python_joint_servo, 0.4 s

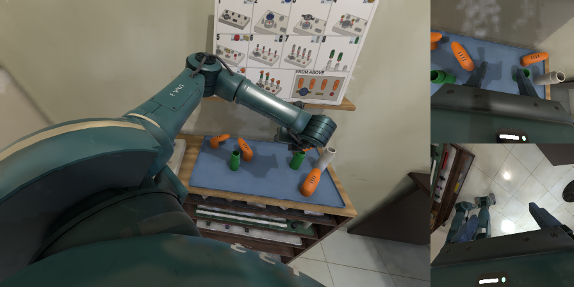R joints 89 92 -67 132 -75 106 -138, 283 -361 257, 0 0 -100, 0 -100 0, 110. L joints 100 33 -111 103 -129 89 113, 560 218 175, 56 44 -70, 62 -79 -1, 62. Torso joints 414. Base. Head 49 41. Camera 84 64 530, 49 57 -66, 76 -65 0
right.servo_j([1.553, 1.607, -1.167, 2.306, -1.305, 1.853, -2.405])
right.gripper.move(0.110)
left.servo_j([1.746, 0.581, -1.946, 1.803, -2.243, 1.553, 1.973])
left.gripper.move(0.062)
torso.move(0.414)
base.move(0.000, 0.000, 0.000)
head.move(0.862, 0.720)

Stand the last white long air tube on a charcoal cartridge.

right.servo_j([1.553, 1.607, -1.167, 2.305, -1.304, 1.854, -2.405])
left.servo_j([1.672, 0.320, -1.897, 1.453, -2.249, 1.417, 1.812])
head.move(0.860, 0.720)
